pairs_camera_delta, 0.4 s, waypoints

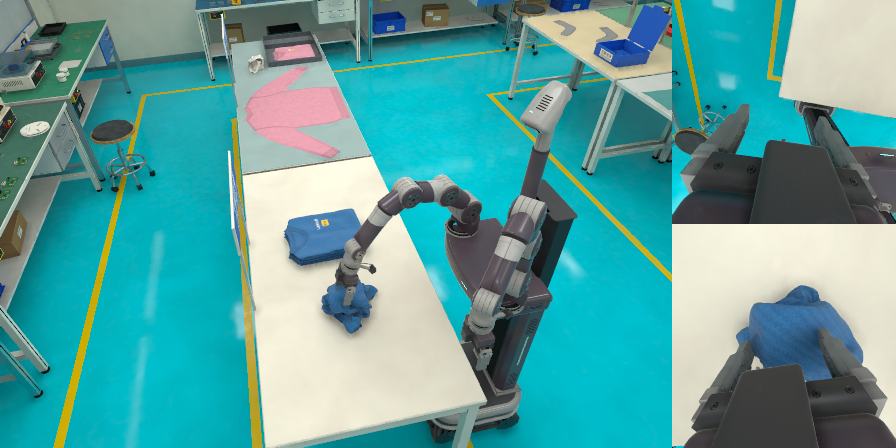R 27 265 1835, -19 78 59, -28 -62 73, 94. L 406 374 1395, 5 75 66, -20 -64 74, 94. Base. Camera 1536, -4 -75 -66

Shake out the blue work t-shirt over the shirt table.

R: position x=-6 y=+20 z=+16 rotation rx=-0.1 ry=-0.1 rz=+0.1 | L: position x=+0 y=+0 z=+0 | base forward=+0 left=+0 turn_left=+0.0
